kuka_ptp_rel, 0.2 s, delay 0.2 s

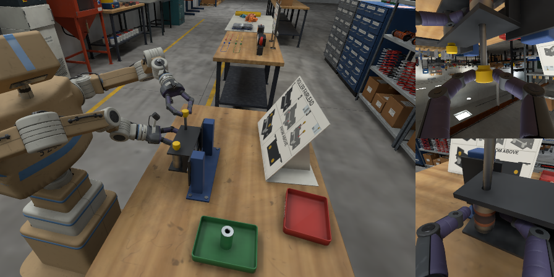R joints 120 -8 -112 86 -38 -44 -116, 584 105 103, 87 41 -28, 42 -91 0, 42, tips 0 -29 146, 0 30 146. L joints 104 38 -63 92 -57 -3 9, 588 111 216, 63 -67 -40, 73 68 0, 19, tips 0 17 145, 0 -18 146. Torso joints 321. Base. Camera 816 -610 627, -16 80 -57, 98 21 3

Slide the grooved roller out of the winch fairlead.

R: PTP_REL {A1 -0.01, A2 -0.02, A3 -0.02, A4 -0.09, A5 0.05, A6 0.07, A7 -0.05}
R: GRIP(27.0)
R: SET_thumb({thumb_x 0.0, thumb_y 2.4, thumb_z 0.0})
R: SET_index({index_x 0.0, index_y -2.9, index_z 0.0})
L: PTP_REL {A1 0.33, A2 -0.35, A3 0.00, A4 -0.53, A5 -0.21, A6 0.12, A7 -0.04}
L: GRIP(4.0)
